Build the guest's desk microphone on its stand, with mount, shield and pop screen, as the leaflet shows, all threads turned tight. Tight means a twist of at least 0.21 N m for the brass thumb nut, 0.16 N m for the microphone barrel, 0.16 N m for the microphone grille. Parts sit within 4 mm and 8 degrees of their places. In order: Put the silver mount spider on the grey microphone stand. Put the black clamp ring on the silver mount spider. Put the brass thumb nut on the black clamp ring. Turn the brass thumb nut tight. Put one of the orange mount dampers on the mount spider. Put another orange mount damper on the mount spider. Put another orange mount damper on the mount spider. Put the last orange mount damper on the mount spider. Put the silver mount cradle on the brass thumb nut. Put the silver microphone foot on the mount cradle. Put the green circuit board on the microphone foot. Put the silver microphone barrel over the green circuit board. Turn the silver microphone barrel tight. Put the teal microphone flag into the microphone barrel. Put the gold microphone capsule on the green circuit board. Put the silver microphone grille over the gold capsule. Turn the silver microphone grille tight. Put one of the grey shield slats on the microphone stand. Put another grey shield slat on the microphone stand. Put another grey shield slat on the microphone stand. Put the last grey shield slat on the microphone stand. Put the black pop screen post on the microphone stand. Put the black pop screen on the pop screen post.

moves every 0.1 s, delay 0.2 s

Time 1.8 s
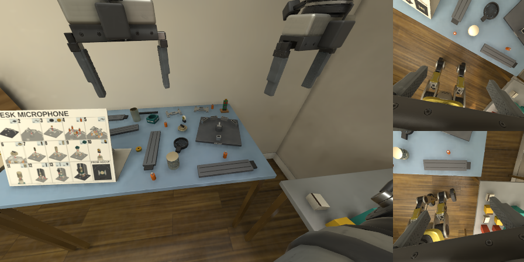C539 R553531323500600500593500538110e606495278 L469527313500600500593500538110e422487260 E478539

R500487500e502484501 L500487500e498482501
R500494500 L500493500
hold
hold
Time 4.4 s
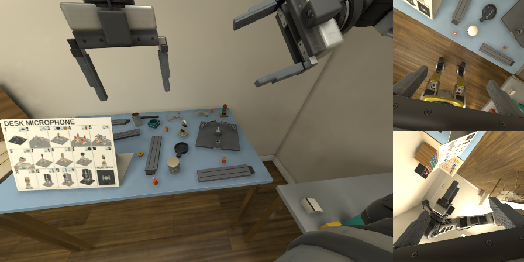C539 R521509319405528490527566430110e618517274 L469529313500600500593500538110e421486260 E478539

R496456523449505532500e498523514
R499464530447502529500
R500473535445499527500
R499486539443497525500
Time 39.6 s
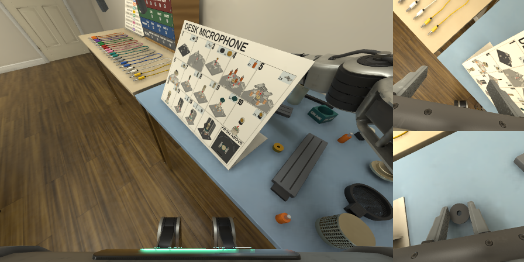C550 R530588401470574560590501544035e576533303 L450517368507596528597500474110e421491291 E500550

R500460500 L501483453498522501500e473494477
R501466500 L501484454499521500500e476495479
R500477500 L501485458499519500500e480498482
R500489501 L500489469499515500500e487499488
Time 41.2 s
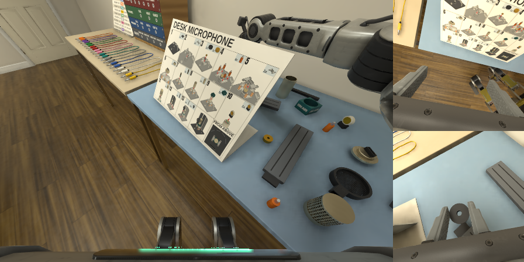C550 R530567401471574560590501544035e575522305 L450505336518597518571500429110e401487276 E500550

B459503429
R500500499 B458503428
B459503430
B463502436
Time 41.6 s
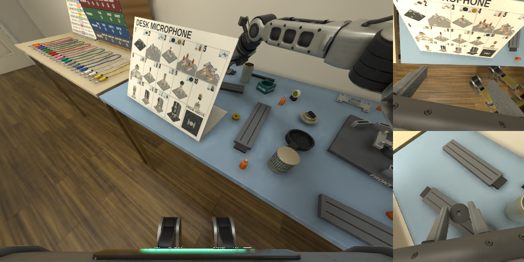C550 R531567401470574560590501544035e575522307 L451505336518597518570500429110e400487276 E500550

B468502445
B474501456
R498500501 B482501468
L499500500 B491500483
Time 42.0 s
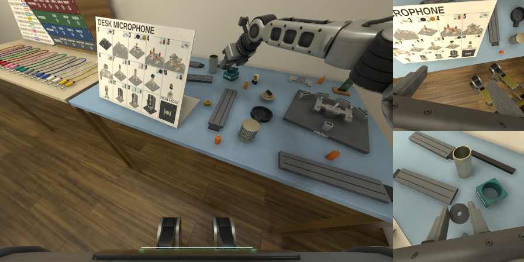C550 R531567401470574560590501544035e576522305 L451505336518597518570501429110e401487276 E500550

L498501501 B501500493
R498501501 B513500490
B526500479
R502502502 B539499468
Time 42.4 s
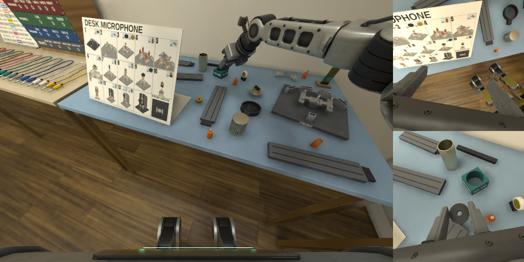C550 R530567401470574560590500544035e577522302 L450505336518597519570501429110e402487276 E500550

B549498459
B556497453
R501501500 L501500501 B560497449
B561497448
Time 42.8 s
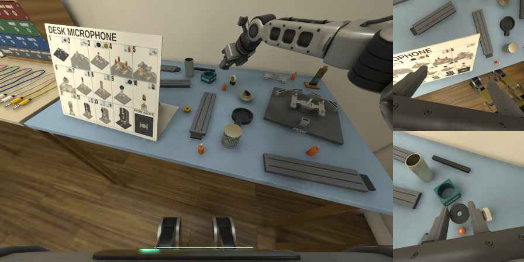C550 R531567401471574560590500543035e576522301 L450505336518597519570500429110e401487271 E500550

L501500500 B559497451
B553498456
B544498463
B533499472
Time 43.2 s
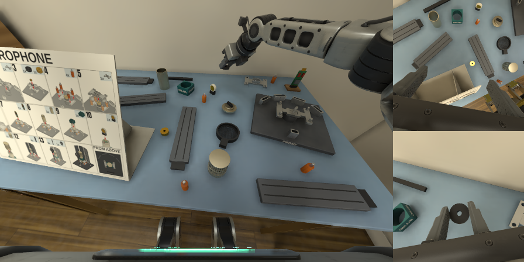C550 R531568401470574560590501544035e576522300 L451505336518597518570500429110e401487271 E500550

R499498499 B520499482
R498498499 L498499498
R498498499
L499499498
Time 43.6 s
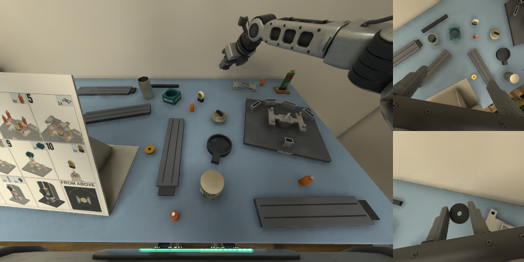C550 R530568401470574560590501544035e577522302 L451505336518597518570500429110e402487275 E500550

hold
hold
hold
R501500499
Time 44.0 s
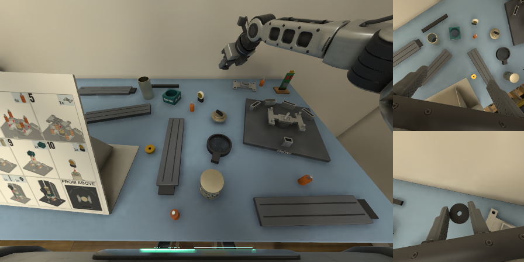C550 R530567401470574560590501544035e577522302 L450505336518597518570500429110e402487276 E500550

R505500493498504500500
R510500484497508500500
R519500471495514499500
R527501459493520499500
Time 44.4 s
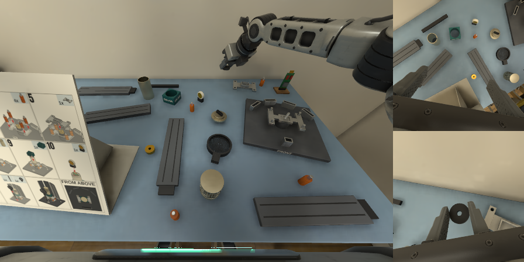C550 R532567399473575560592501540035e578521302 L450505336518597518570500429110e402487276 E500550

R531500452493524499500e529472478
R533501450493526499500e525474478
R534501450495527498500e523480478
R534500450497527498500e521484478
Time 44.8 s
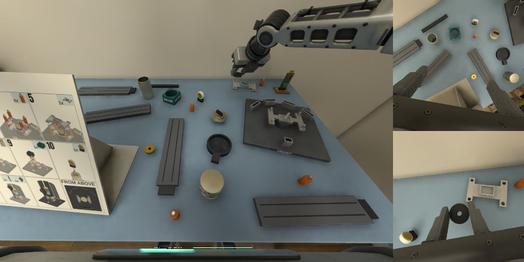C550 R543567381492580559599502510035e590511294 L450505336518597518570500429110e402487276 E500550

R534500449499527498500e520487478
R534499449500527497500e518491480
R534499449502527497500e519501482
R533499450504526496500e521506482
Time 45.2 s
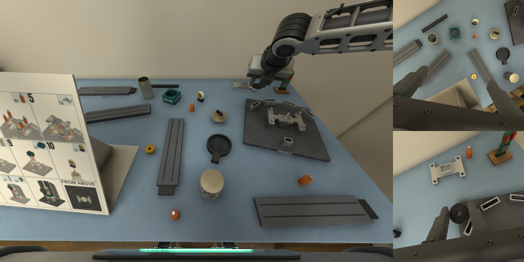C550 R558568359517582555596500470035e600504284 L450505336518597518570500429110e402487276 E500550

R532499453505524496500e517505484
R528500457506522496500e513503486
R520504469504516497500e508503492
R512507482502510498500e504503497
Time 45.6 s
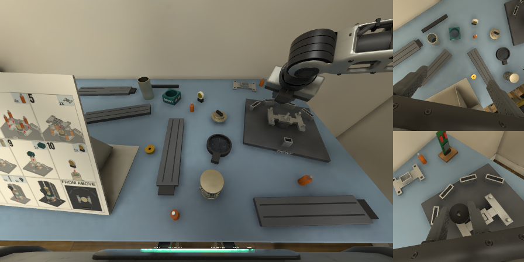C550 R572567338540577550578499438035e609505276 L450505336518597518570500429110e402487276 E500550

R506507492501505499500
R502506498
R500503500
hold
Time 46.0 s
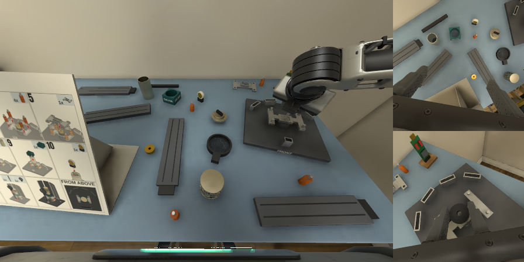C550 R576570331548574547570500428035e611506274 L450505336518597518570500429110e402487276 E500550

hold
R500501500
R500502499
R499504499
R499505499
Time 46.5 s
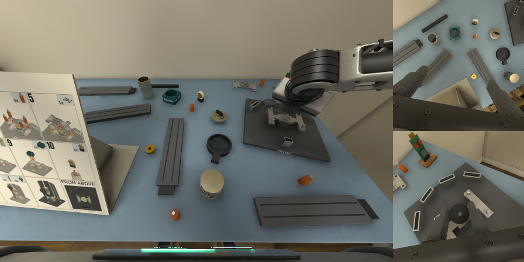C550 R576570331548574547570500428035e611506274 L450504336518597518570500429110e402487276 E500550

R500506500e502508502
R500506500e503512502
R501506500
R500507500
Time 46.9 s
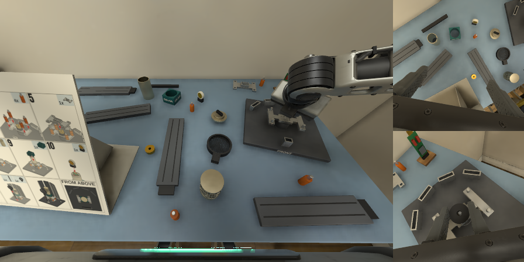C550 R576573330548574547570500428035e611508275 L450505336518597518570500429110e402487276 E500550

R500500500
hold
R500497500
hold
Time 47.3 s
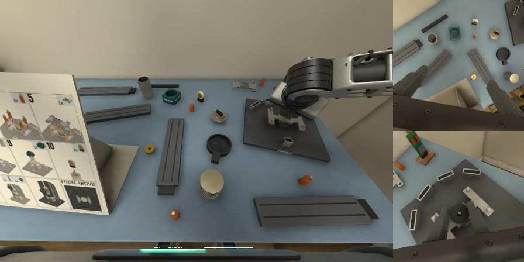C550 R576573330548574547570500428034e612510275 L450505336518597518570500429110e402487276 E500550

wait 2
R500498500
R500497500500500500504
R500496500498500502500
R500496500496500504500
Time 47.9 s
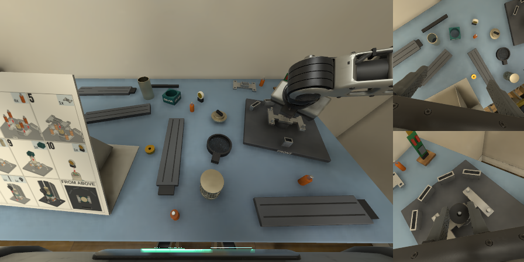C550 R576572330548574547570500428034e612510275 L450505336518597518570500429110e402487276 E500550

R500497500494500506500
R500499500492500508500
R500500500491500509500
R501500500491500509500
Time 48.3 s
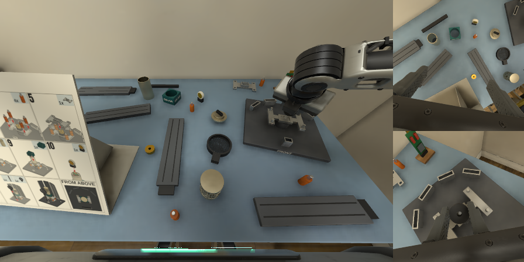C550 R576571330544579543570500428033e613510273 L450505336518597518570500429110e402487276 E500550

R500500500491500510500
R500500500491500510500
R500500500492500509500
R500500500492500508500
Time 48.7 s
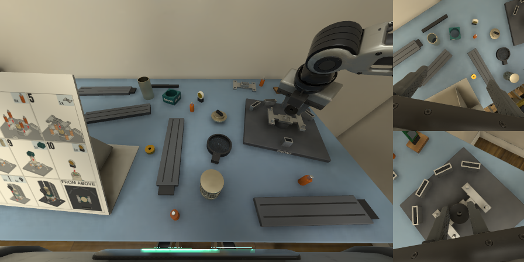C550 R576571330532590531570500428033e616511270 L450505336518597518570500429110e402487276 E500550

R500500500494500506500
R500500500496500504500
hold
hold
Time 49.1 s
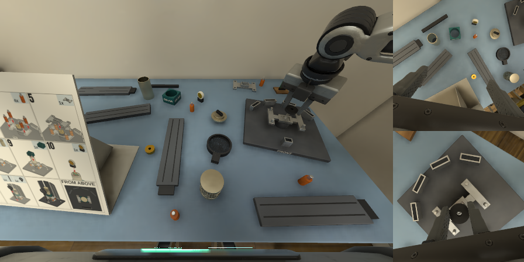C550 R576571330520596520570500428033e617512269 L450505336518597518570500429110e402487276 E500550

hold
R500501500
R500503500
R500504500
R500505500
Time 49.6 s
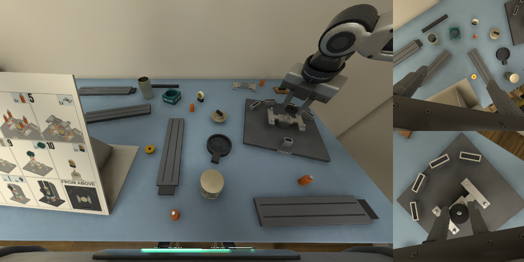C550 R576571330519596519570500428033e617512269 L450505336518597518570500429110e402487276 E500550

R500506500
R500506500
R500505500e499499501
R500506500e499498501
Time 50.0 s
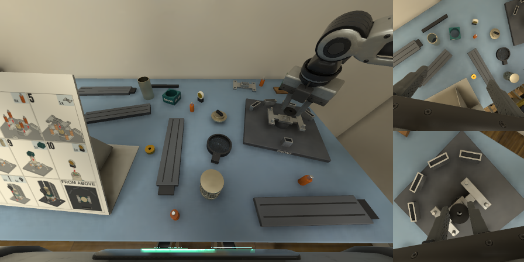C550 R576573330519596519570500428033e617513269 L450505336518597518570500429110e402487276 E500550

R500500500
hold
hold
R500500500
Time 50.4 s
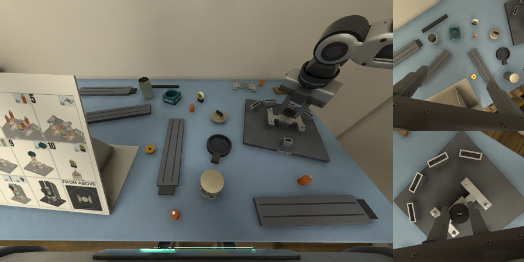C550 R576574330519596519570500428033e617512270 L450505336518597519570500429110e402487276 E500550

hold
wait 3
R500498500
hold
R501498501
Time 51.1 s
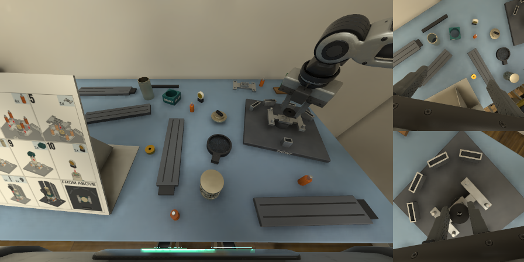C550 R576574330519596519570500428033e616512269 L450505336518597518570500429110e402487276 E500550

R501501501
R500503500
R500505500
R500505500
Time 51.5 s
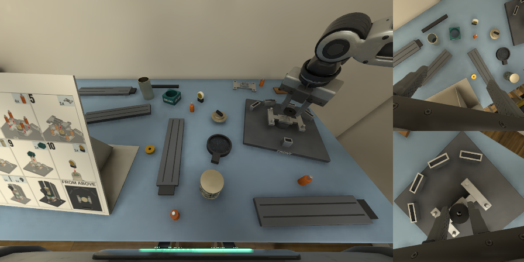C550 R576574331519596519570500428033e616512269 L450505336518597518570500429110e402487276 E500550

R500506500
R500506500
R500506500
R500506500
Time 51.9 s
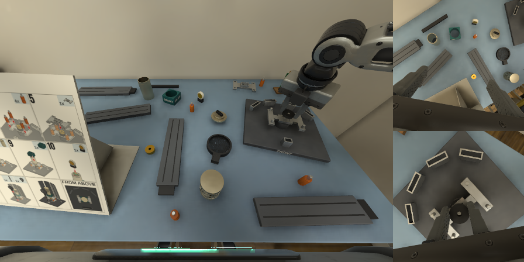C550 R576576331519596519570500428033e616513270 L450505336518597518570500429110e402487276 E500550

R500506500
R500505500
R500505500
R500505500
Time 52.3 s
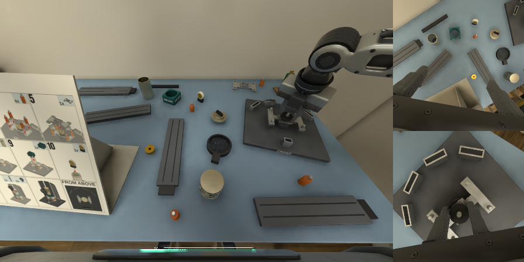C550 R576579331519596519570500428033e617514270 L450505336518597518570500429110e402487276 E500550

hold
hold
R500500500
hold
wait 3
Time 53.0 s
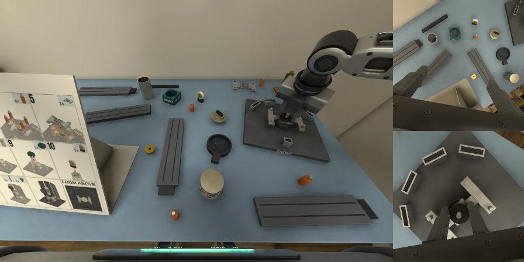C550 R576579331519596519570500428033e617515270 L450505336518597518570500429110e402487276 E500550

R500500500500500500517
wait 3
R500499500
R499495500
R494490498499498500500
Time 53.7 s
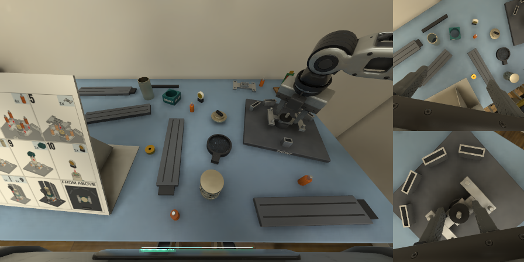C550 R576580331519596519570500428050e617515270 L450505336518597518570500429110e402487276 E500550

R487485495499495500500
R475483493498489500500
R462485491496483500500
R452489489495478500500e482486519
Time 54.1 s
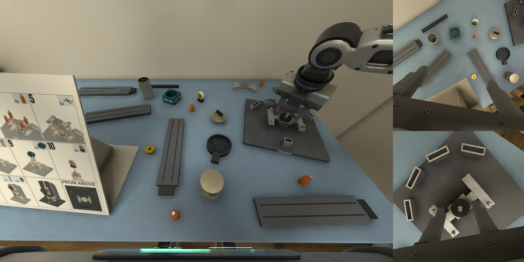C550 R574576329518597519572500431050e616513271 L450505336518597518570500429110e402487276 E500550

R447491488495476501500e478486521
R446493487496475501504e476488522
R446496487496474501500e473491523
R446501487496474501500e471494524
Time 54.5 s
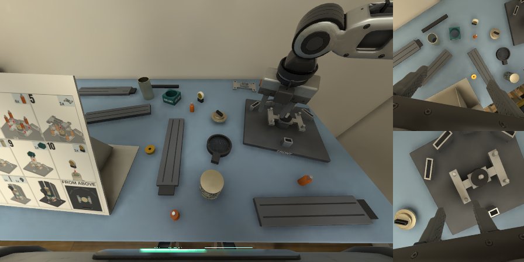C550 R554570325512598517590496456050e608508278 L450505336518597518570500429110e402487276 E500550

R446505488497475502500e469498524
R446507488498475502500e467501524
R446509487498475502500e464502523
R446509487499474502500e462503521
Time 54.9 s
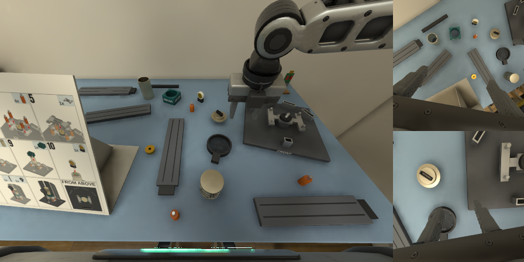C550 R530570319505599516600496494054e596505289 L450505336518597518570500429110e402487276 E500550

R446509488499474502500e460505519
R446509488500475502500e459507517
R446508487500475502500e458507514
R445507487501474503500e457508511
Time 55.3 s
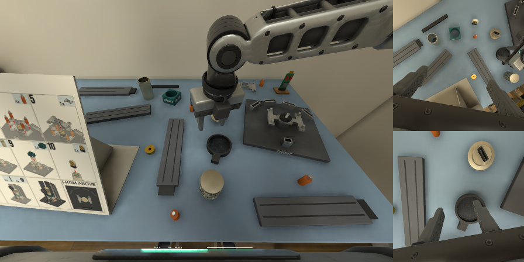C550 R507574314497599514595498533054e579506298 L450505336518597518570500429110e402487276 E500550

R445507487501474503500e457508508
R447507488502475502500
R450506488503477502500
R458505490502481503500
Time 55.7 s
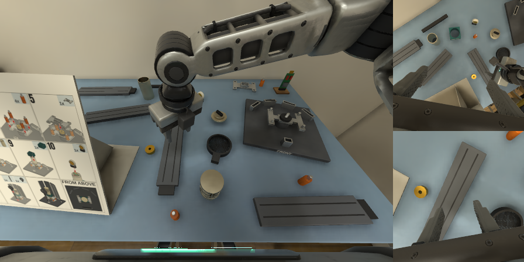C550 R483577308489599511575501566054e559509303 L450505336518597518570500429110e402487276 E500550

R471503494501486502500
R484501497501492501500
hold
R499500500
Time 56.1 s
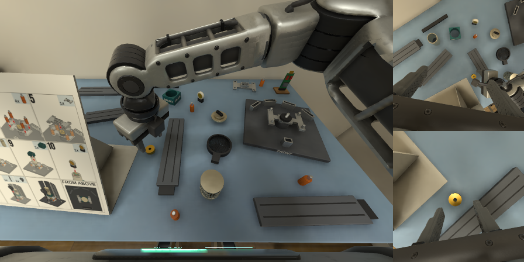C550 R464579304483598510552500585054e545514304 L450505336518597518570500429110e402487276 E500550

hold
hold
R500505500
R500510501
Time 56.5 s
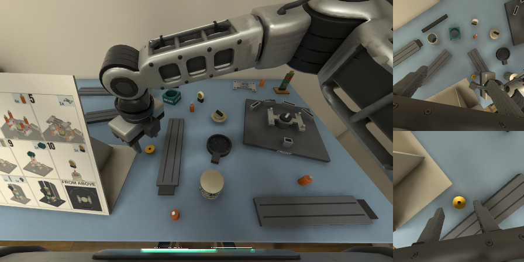C550 R463579303483598510550500586054e543514304 L450505336518597518570500429110e402487276 E500550

R499516501500500501500
R499520501
R499520501
R499516501e496504500
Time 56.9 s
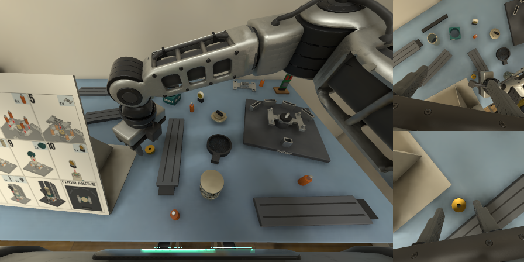C550 R463585304482598510551500586054e543516304 L450505336518597518570500429110e402487276 E500550

R499511501e497503500
R499506500e499502500
Re500501500
hold
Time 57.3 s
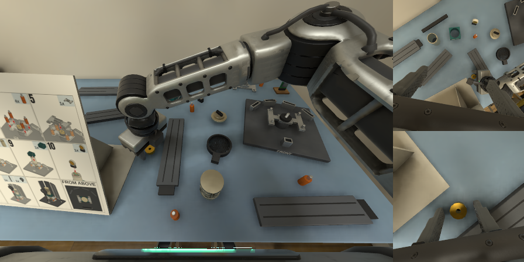C550 R462591304482598510550500586054e542519305 L450505336518597518570500429110e402487276 E500550

R500499500500500500471
hold
hold
hold
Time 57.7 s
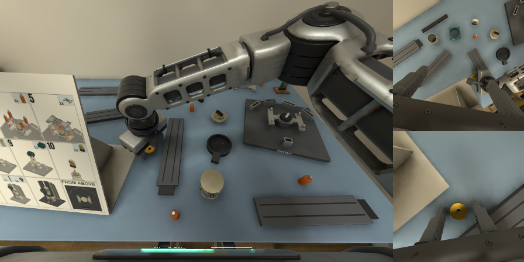C550 R462591304482598510550500586033e542519304 L450505336518597518570500429110e402487276 E500550

hold
R500500500500501500496
hold
hold
R500496500
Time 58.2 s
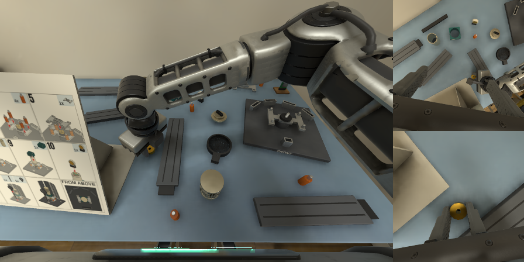C550 R462591304482598511551500586029e542519304 L450505336518597518570500429110e402487276 E500550

R501491500
R506484501500501500500
R513480503500504500500
R526482506499509500500
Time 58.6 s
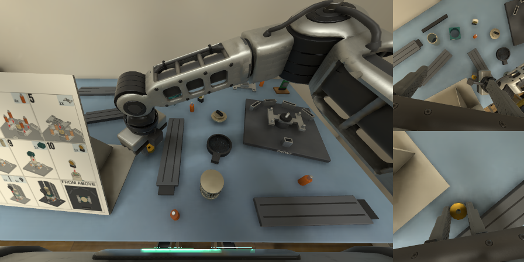C550 R463588304482598510551500586029e542518304 L450505336518597518570500429110e402487276 E500550

R540486510499513499500
R550489512499516499500e543486497
R555492512498518498500
R556493512498519498500
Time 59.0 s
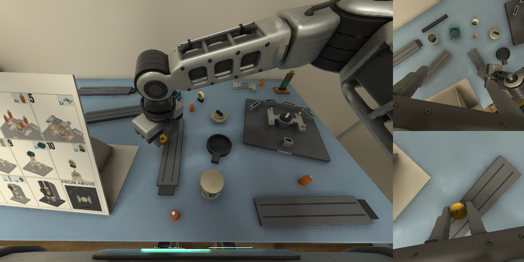C550 R476581307484598512564501577029e553514305 L450505336518597518570500429110e402487276 E500550

R557493513499519498500
R557492513499519499500
R557492513499519499500e547493480
R556492513500519499500
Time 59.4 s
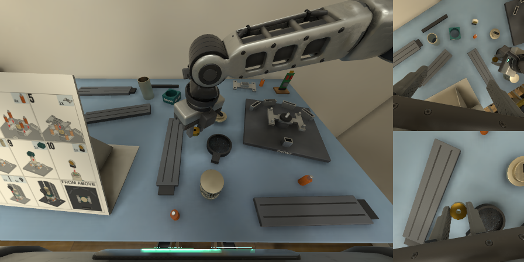C550 R501578313490598514583501556029e574510301 L450505336518597518570500429110e402487276 E500550

R556492513500519499500
R557493513500519499500
R557492513501518499500
R556492513501518499500e533502470
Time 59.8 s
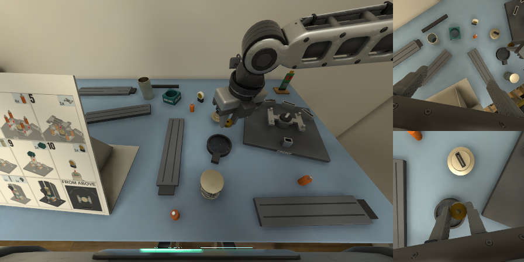C550 R525574319494599516595501530029e595509291 L450505336518597518570500429110e402487276 E500550

R556492513501519499500e529502470
R556492513501519499500e526505471
R556492512501519499500e523508472
R553493512502518500500e519508474
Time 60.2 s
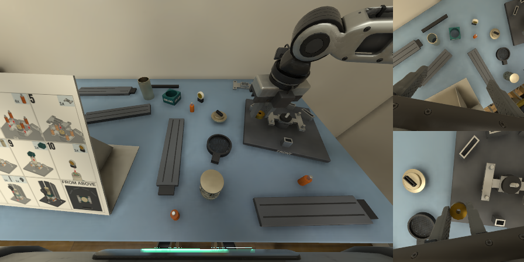C550 R550571324500598518600500502029e610511278 L450505336518597518570500429110e402487276 E500550

R547496511502516500500
R533500508501511499500
R519505505501506499500
R508506502
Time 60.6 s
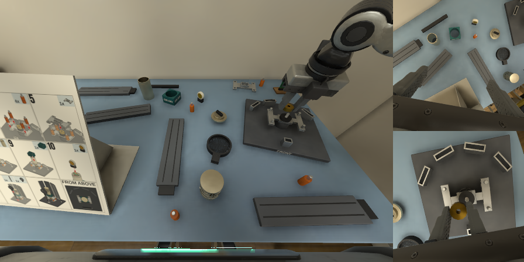C550 R572569329505598520597500477029e619514266 L450505336518597518570500429110e402487276 E500550

R502505500
R499502500500500500500
hold
hold
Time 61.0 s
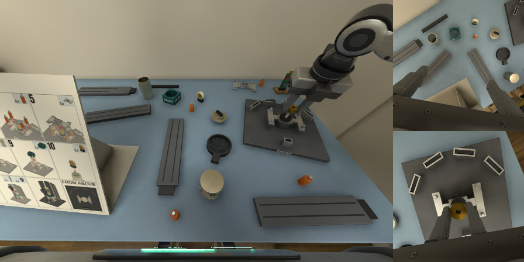C550 R575571330506598520596500474029e620516265 L450505336518597518570500429110e402487276 E500550

R500500500
hold
R500501499
R500503499
R500504499
R500504500
R500505500
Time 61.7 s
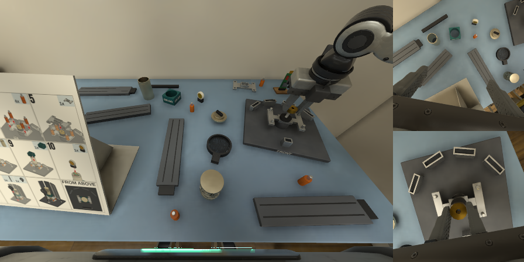C550 R575572330506598520596500473029e620516265 L450505336518597518570500429110e402487276 E500550

R500505500
R500505500
R500505500
R500505500
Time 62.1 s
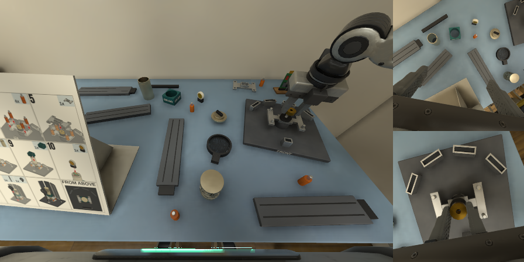C550 R575574330506598520596500473029e620517265 L450505336518597518570500429110e402487276 E500550

R500504499
R500504499
R500504500
hold
